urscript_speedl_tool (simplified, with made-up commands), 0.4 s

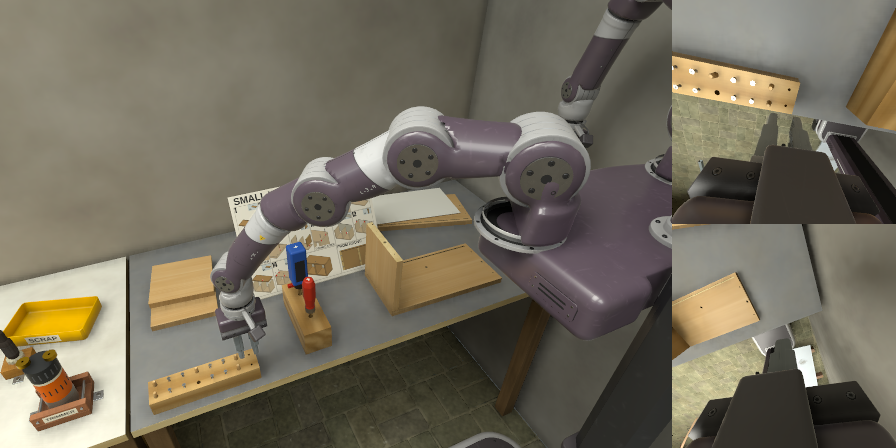R 570 535 987, 0 100 -1, 98 0 19, 0. L -208 756 606, 0 100 0, 92 0 40, 20. Base. Camera 1659, -1 57 82, 100 2 0

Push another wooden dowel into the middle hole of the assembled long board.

right: speedl(in_tool([-0.002, -0.003, 0.000, 0.00, 0.00, 0.00]), a=5)
right: rq_move(255)
left: speedl(in_tool([0.002, -0.003, 0.002, 0.00, 0.00, 0.00]), a=5)
left: rq_move(201)
set_base([0.000, 0.085, 0.000])
